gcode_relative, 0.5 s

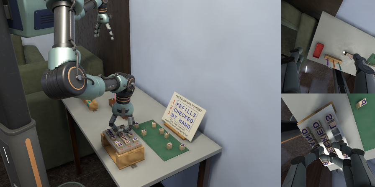R 195 -328 119, -7 3 -100, 71 -70 -7, 5, tips 0 -20 145, 12 18 145, -12 -12 128. L 656 238 375, 0 0 -100, 0 -100 0, 126, tips 0 75 145, 12 -74 147, -12 -74 147. Base. Camera -433 -934 733, 70 56 -44, 62 -78 -1

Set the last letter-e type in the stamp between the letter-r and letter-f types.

T1 G91 G1 X60.5 Y-71.0 Z7.8 A-0.4 B-1.2 C1.9 S4.7
T1 M100 (index) 0.0 -0.4 1.0
T2 G91 G1 X0.2 Y-0.5 Z0.0
